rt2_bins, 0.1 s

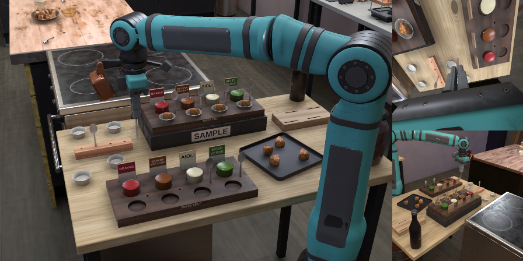R 493 326 999, 1 2 -100, -99 12 -1, 4. Camera -599 651 1587, 79 -36 -50, -42 -91 0

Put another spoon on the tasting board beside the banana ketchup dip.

0 110 122 127 129 128 128 243
